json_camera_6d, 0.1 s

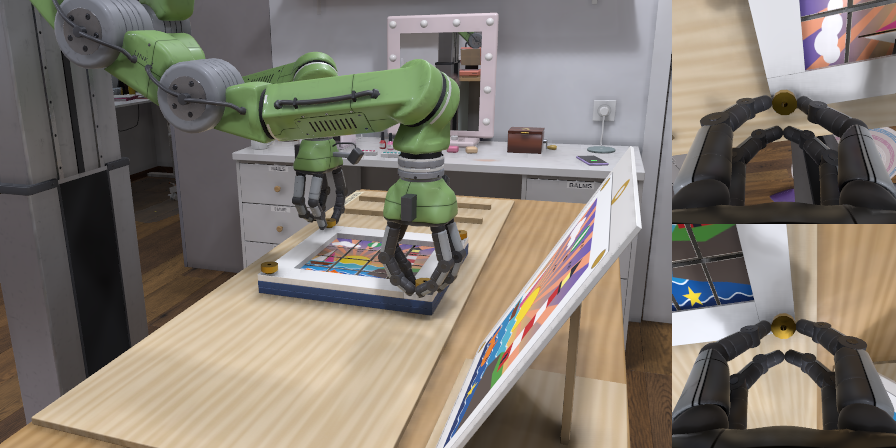R 115 82 901, 3 96 28, 89 10 -45, 25, tips 18 -21 147, 18 21 147, -18 8 143, -18 -8 143. L -29 -12 1228, 3 96 29, -54 26 -80, 25, tips 19 20 147, 18 -21 147, -18 -8 143, -18 7 143. Base. Camera 400, -3 -96 -29
{"right": {"position": [0.115, 0.082, 0.901], "rotation": [0.458, -0.266, 0.848, 0.888, 0.104, -0.447], "gripper": 0.025, "thumb": [0.018, -0.021, 0.147], "index": [0.018, 0.021, 0.147], "middle": [-0.018, 0.008, 0.143], "ring": [-0.018, -0.008, 0.143]}, "left": {"position": [-0.029, -0.012, 1.228], "rotation": [0.843, 0.135, -0.521, -0.538, 0.257, -0.803], "gripper": 0.025, "thumb": [0.019, 0.020, 0.147], "index": [0.018, -0.021, 0.147], "middle": [-0.018, -0.008, 0.143], "ring": [-0.018, 0.007, 0.143]}, "base": [0.000, 0.000, 0.000]}

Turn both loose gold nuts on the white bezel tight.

{"right": {"position": [0.124, 0.081, 0.900], "rotation": [-0.004, -0.286, 0.958, 0.999, -0.031, -0.005], "gripper": 0.032, "thumb": [0.018, -0.026, 0.147], "index": [0.018, 0.025, 0.147], "middle": [-0.018, 0.019, 0.145], "ring": [-0.018, -0.018, 0.145]}, "left": {"position": [-0.032, -0.010, 1.220], "rotation": [0.996, 0.002, -0.091, -0.088, 0.289, -0.953], "gripper": 0.032, "thumb": [0.019, 0.025, 0.147], "index": [0.018, -0.026, 0.147], "middle": [-0.018, -0.018, 0.145], "ring": [-0.018, 0.018, 0.145]}, "base": [0.000, 0.000, 0.000]}
